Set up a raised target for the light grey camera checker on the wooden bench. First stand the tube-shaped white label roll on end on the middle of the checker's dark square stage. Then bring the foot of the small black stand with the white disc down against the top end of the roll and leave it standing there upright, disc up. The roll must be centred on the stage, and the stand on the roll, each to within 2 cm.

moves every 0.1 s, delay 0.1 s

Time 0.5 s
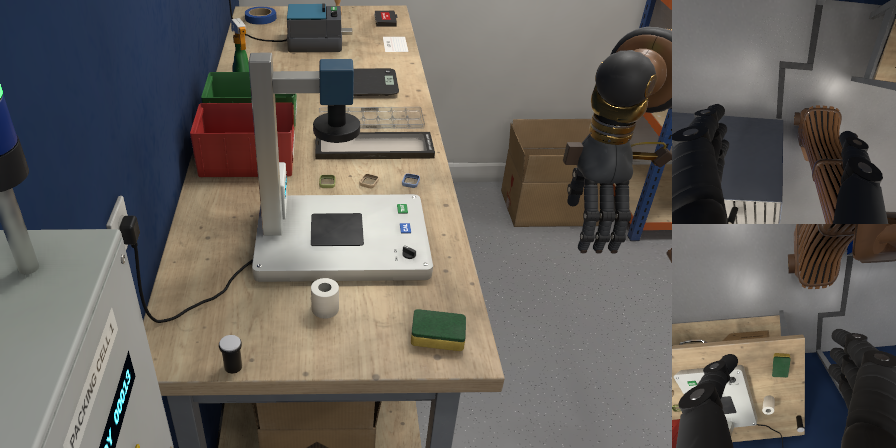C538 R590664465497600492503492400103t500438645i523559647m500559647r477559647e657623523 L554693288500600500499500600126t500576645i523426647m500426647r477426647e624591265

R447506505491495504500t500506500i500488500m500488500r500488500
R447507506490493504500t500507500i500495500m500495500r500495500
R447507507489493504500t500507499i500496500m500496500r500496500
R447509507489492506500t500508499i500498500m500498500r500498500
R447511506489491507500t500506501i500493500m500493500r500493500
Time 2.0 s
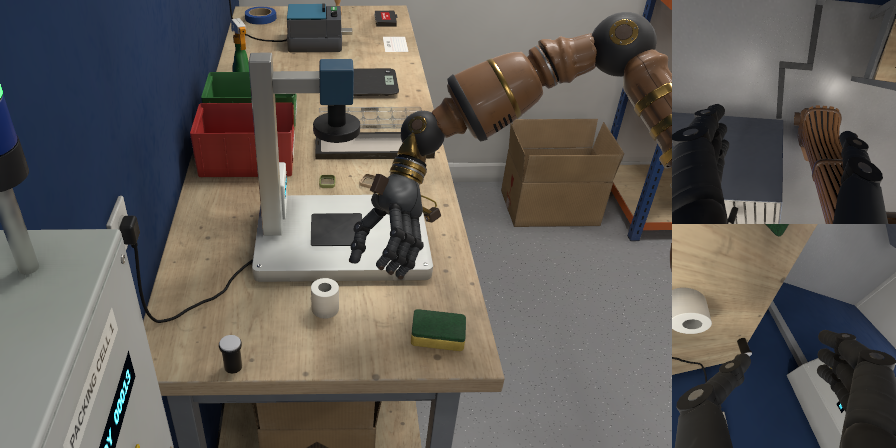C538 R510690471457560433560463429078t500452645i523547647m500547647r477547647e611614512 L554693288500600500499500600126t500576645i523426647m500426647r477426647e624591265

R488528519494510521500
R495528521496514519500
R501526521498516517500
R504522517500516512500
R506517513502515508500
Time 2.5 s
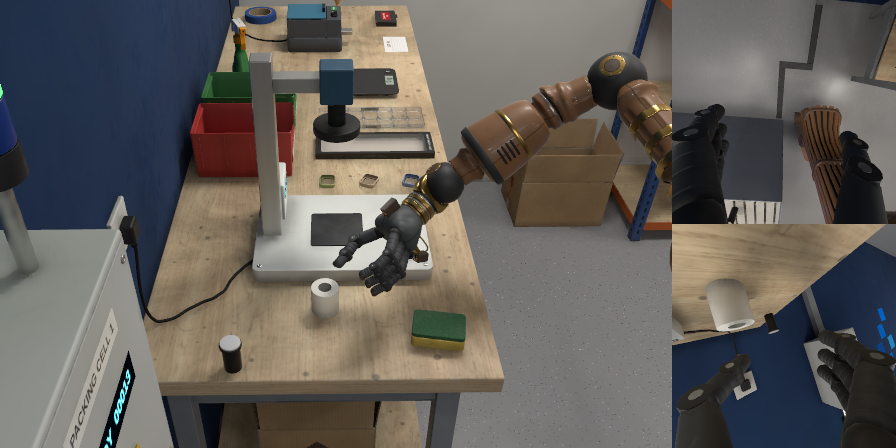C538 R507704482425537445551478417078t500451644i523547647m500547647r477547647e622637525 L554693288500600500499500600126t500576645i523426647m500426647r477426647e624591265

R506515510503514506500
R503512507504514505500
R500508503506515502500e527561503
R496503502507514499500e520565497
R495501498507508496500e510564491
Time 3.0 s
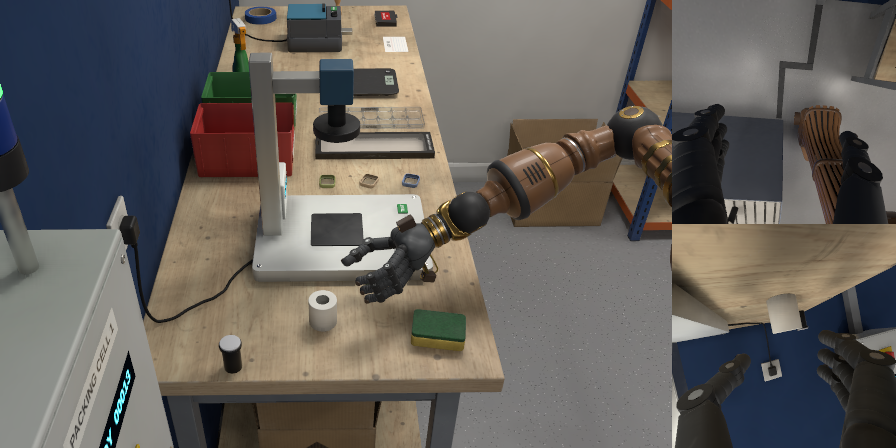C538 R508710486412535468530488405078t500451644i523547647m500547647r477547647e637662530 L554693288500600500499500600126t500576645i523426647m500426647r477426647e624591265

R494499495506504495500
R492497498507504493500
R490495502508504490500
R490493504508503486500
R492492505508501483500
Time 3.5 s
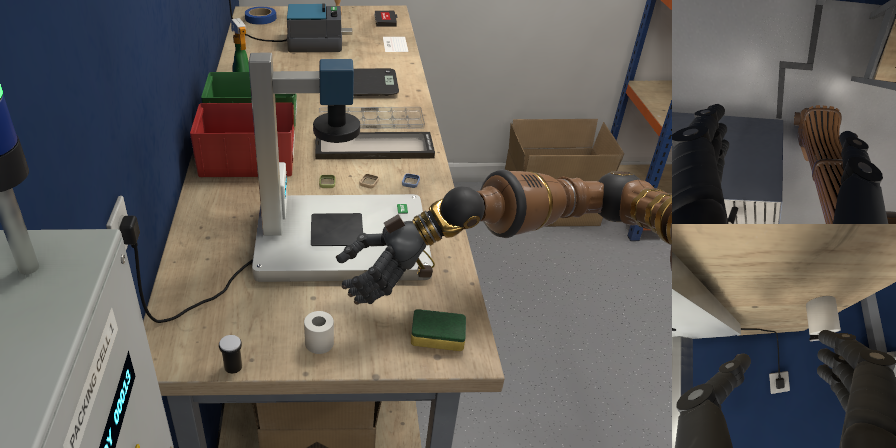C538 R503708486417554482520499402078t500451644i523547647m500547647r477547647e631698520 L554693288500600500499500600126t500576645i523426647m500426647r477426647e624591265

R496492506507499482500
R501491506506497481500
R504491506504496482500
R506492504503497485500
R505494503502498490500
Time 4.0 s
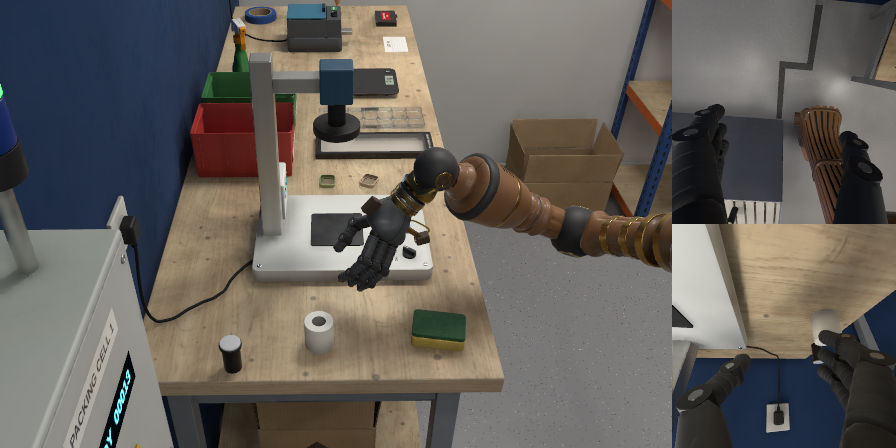C538 R504704489440578485526501403078t500451644i523547647m500547647r477547647e610705509 L554693288500600500499500600126t500576645i523426647m500426647r477426647e624591264

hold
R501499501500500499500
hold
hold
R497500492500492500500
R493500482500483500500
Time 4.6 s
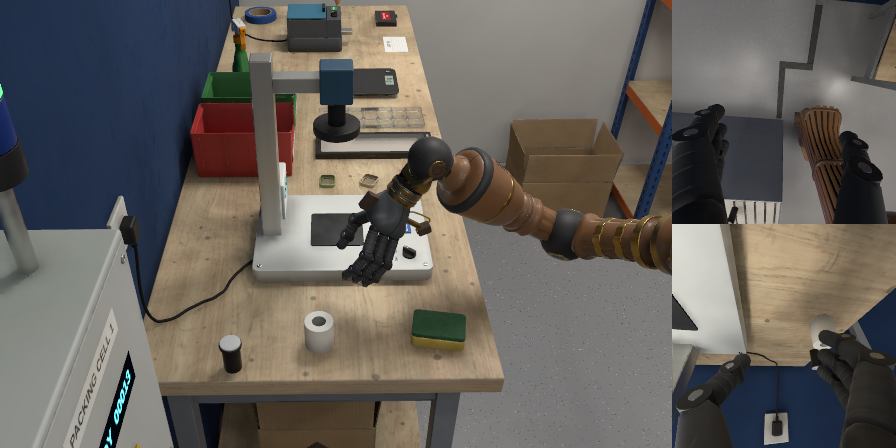C538 R504703489443581484527500404078t500451644i523547647m500547647r477547647e607704508 L554693288500600500499500600126t500576645i523426647m500426647r477426647e624591265

R489500474500475500500
R488500470500471500500
R490499474500475500500
R493499481500482500500
R497499491500491500500
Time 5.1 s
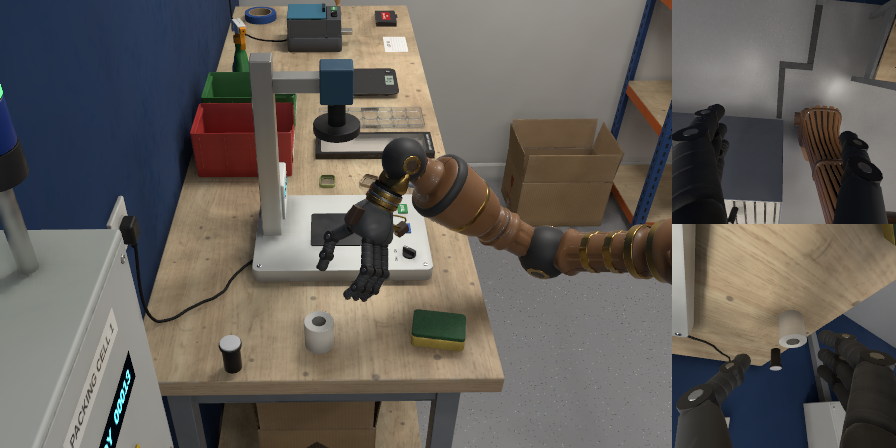C538 R499703475456581461565500424078t500451644i523547647m500547647r477547647e594707497 L554693288500600500499500600126t500576645i523426647m500426647r477426647e624591264

R500499498
hold
hold
R496510495t500504500i500496500m500496500r500496500
R491520490t500505500i500495500m500495500r500495500 L500500500
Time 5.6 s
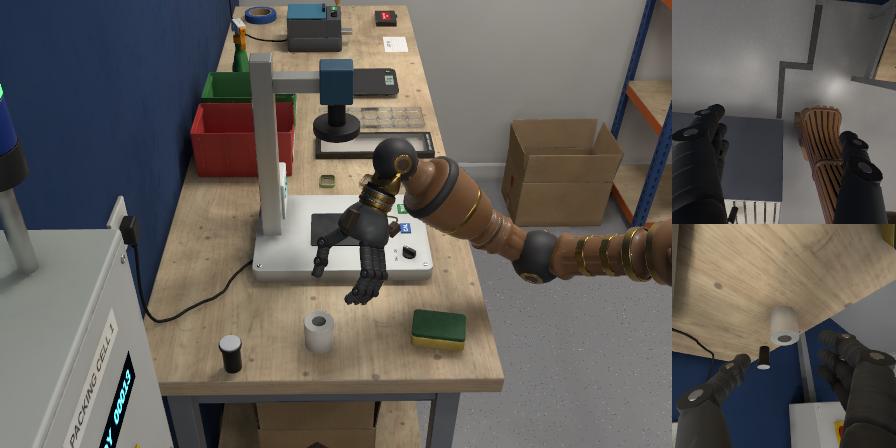C538 R498704473459581458571500430078t500452644i523547647m500547647r477547647e591708493 L554693288500600500499500600126t500576645i523426647m500426647r477426647e624591265

R489525487i500495500m500495500r500495500
R488525487t500505500i500495500m500495500r500495500
R489523488t500507500
R491518490t500503500
R494513493t500508500i500496500m500496500r500496500
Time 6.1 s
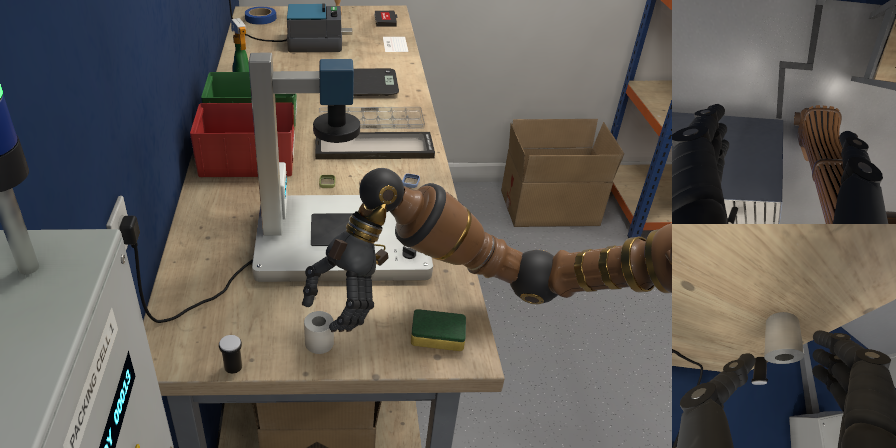C538 R492717466459581458571500430064t500459645i523540647m500540647r477540647e589714484 L554693288500600500499500600126t500576645i523426647m500426647r477426647e624591265

R496508496t500499500i500499500m500499500r500499500
hold
Ri500501500m500501500r500501500
hold
hold
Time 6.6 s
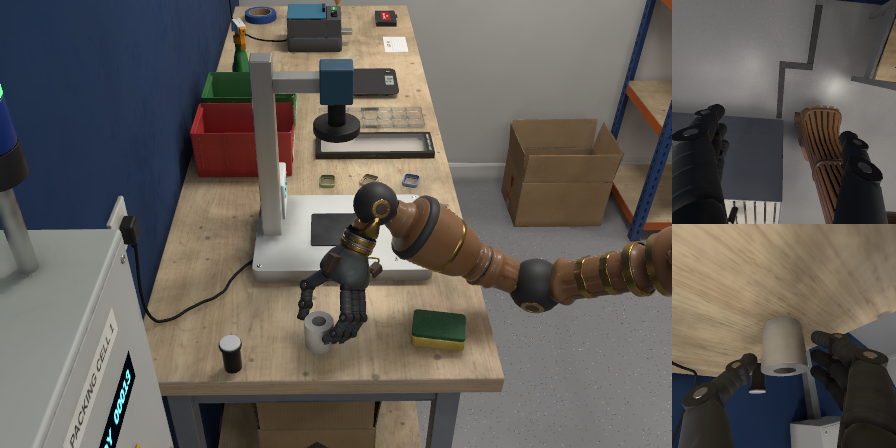C538 R490720465459581458571500430062t500459645i523539647m500539647r477539647e589714483 L554693288500600500499500600126t500576645i523426647m500426647r477426647e624591265

Rt500508500m500490500
Rm500494502
Rm500490500
Rm500490500
Rm500488498
Rt500504501m500487498
Rt500506501m500486497
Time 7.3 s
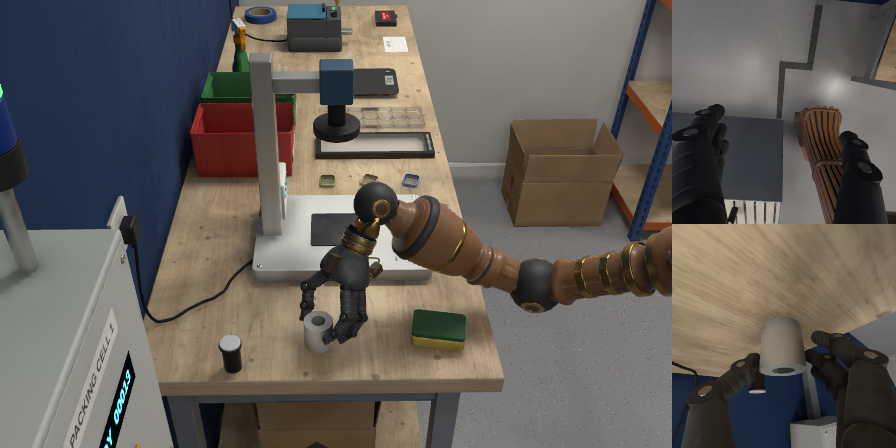C538 R491720465459581458571500430047t500465645i523539647m500530648r477539647e589714483 L554693288500600500499500600126t500576645i523426647m500426647r477426647e624591265

Rt500509500m500486496
Rt500513499
Rt500515497
Rt500517496m500486497
hold
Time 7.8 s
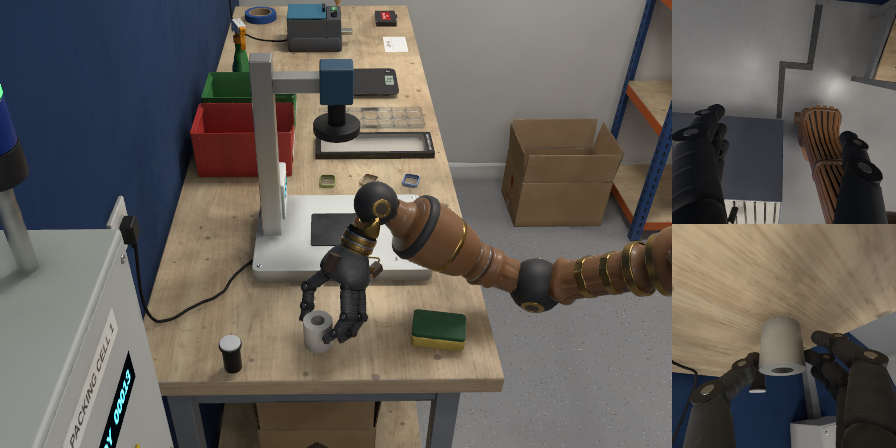C538 R490720465459581458571500430046t500466646i523539647m500530647r477539647e589714483 L554693288500600500499500600126t500576645i523426647m500426647r477426647e624591265

R501498499
R501487501
R502476506500501500500
R508472520500503500500
R515475536500504500500
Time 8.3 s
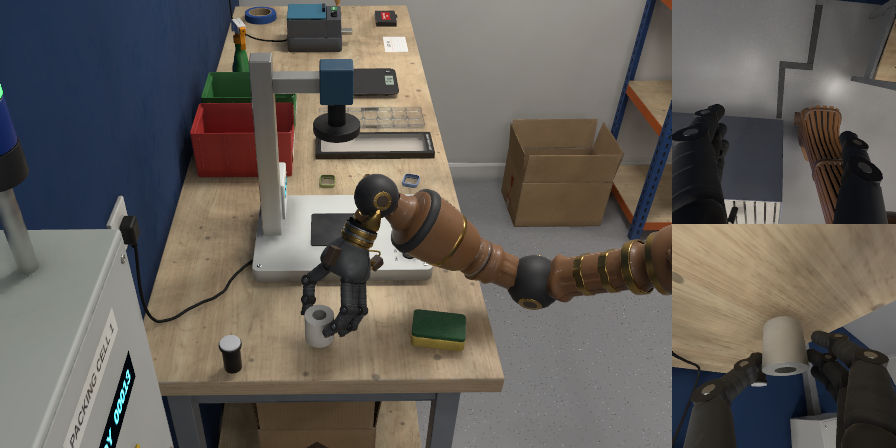C538 R491713467458581459570500429046t500469645i523539647m500532648r477539647e589711487 L554693288500600500499500600126t500576645i523426647m500426647r477426647e624591265

R520484546500505500500
R521493550500506500500
R521496550500507500500
R521496549500508500500
R521496549500508500500
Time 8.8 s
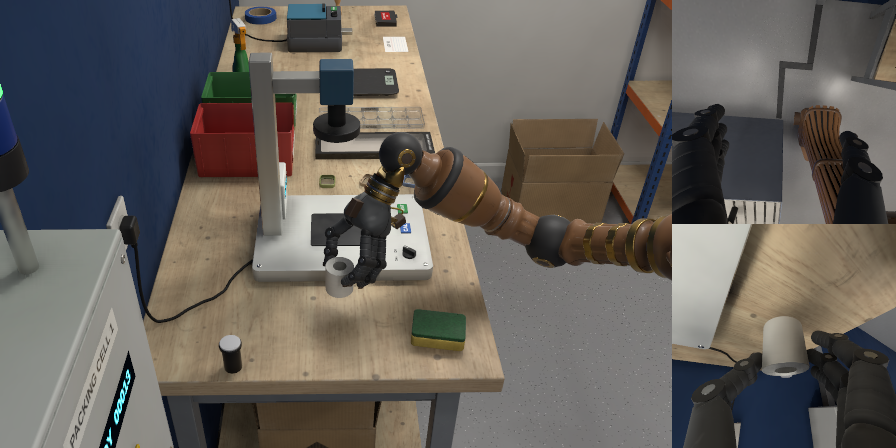C538 R502707493454581464561500421046t500469645i523539647m500532648r477539647e605701509 L554693288500600500499500600126t500576645i523426647m500426647r477426647e624591265

R521496550500507500500
R520496550500507501500
R517496551500508501500 L503499500
R504497552500507500500 L500499501
R489501550500506500500 L496500501
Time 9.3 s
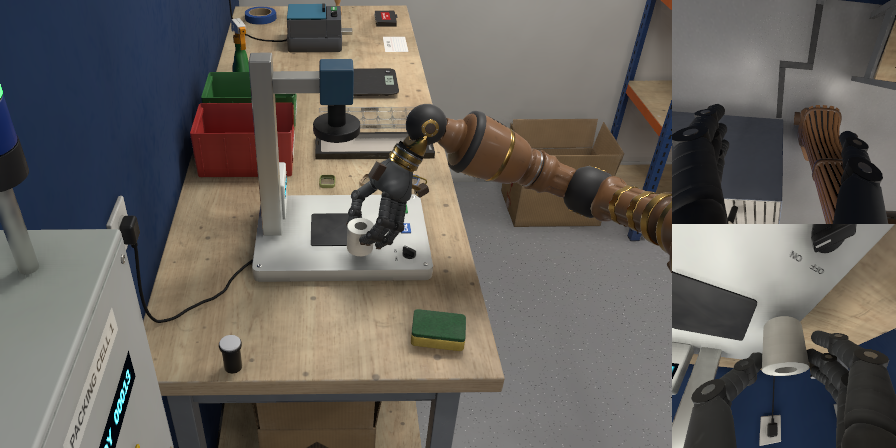C538 R511705518449581471550500414046t500469645i523539647m500532648r477539647e620687522 L555693288500600500499500600126t500576645i523426647m500426647r477426647e625592264

R475505539500505500500
R470506527500504499500
R479508513
R488510504
R493509500 L503499499
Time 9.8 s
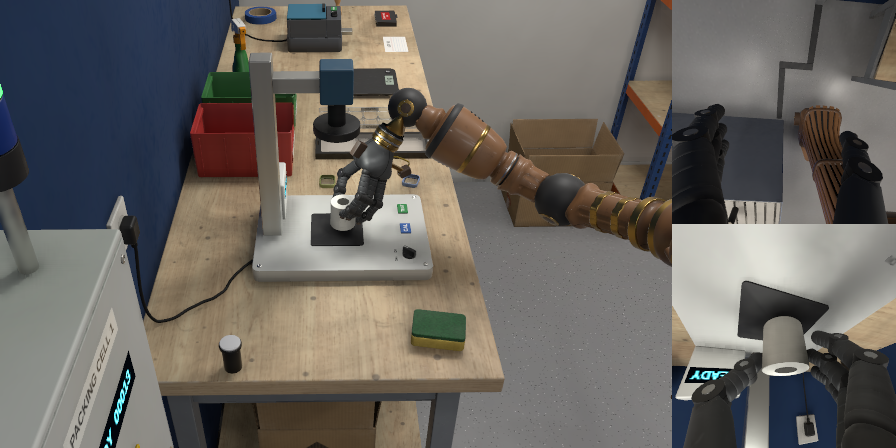C538 R501709538447581474543499410045t500469645i523539647m500532648r477539647e602689513 L553693288500600500499500600126t500576645i523426647m500426647r477426647e624591265

R495507498
R497506498501501500500 L499500500
R499504499
hold
R501502499
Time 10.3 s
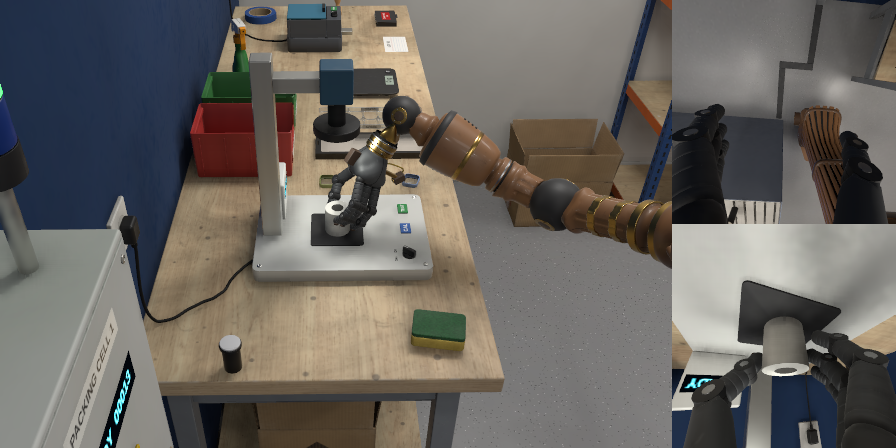C538 R499712538447581475543500410045t500469645i523539647m500532648r477539647e602690513 L554693288500600500499500600126t500576645i523426647m500426647r477426647e624591265

R501502500 L500500501
hold
Rt500499500m500487498
R501501500m500495499
R500500500i500501500m500501500r500501500 L500499500
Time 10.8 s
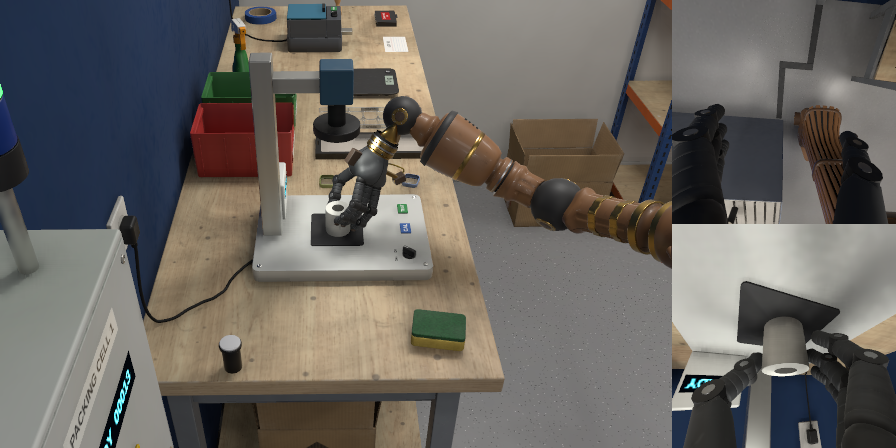C538 R500712538447581475543500410046t500468645i523539647m500532648r477539647e602690513 L554693288500600500499500600126t500576645i523426647m500426647r477426647e624591265

Rt500500499i500503500m500503500r500503500
R500500500t500499500i500504500m500504500r500504500
R501499500t500497500i500505500m500505500r500505500
R502497500t500487500i500509500m500512499r500509500
R505494502t500489500i500505500m500509499r500505500
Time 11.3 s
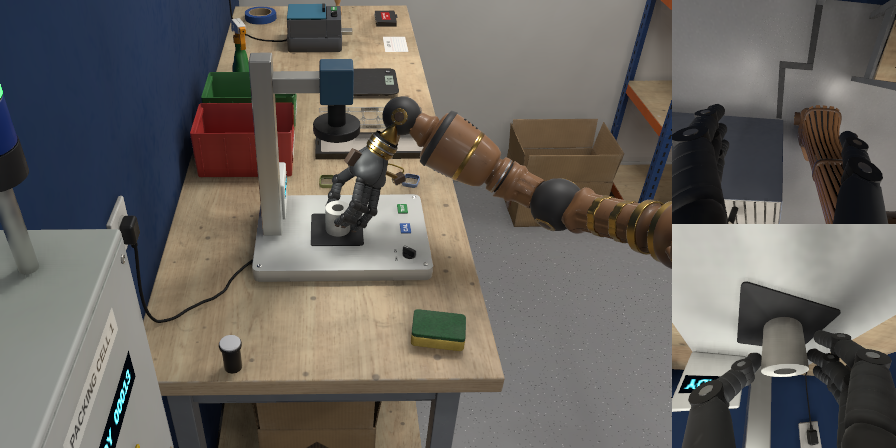C538 R500712538447581475543500410054t500464645i523544647m500537648r477544647e602690513 L554693288500600500499500600126t500576645i523426647m500426647r477426647e624591265

R511491504i500501500r500501500
R522482505i500496500r500496500
R529473501499499501500m500500499
R521476482498498502500
R507484461498498503500
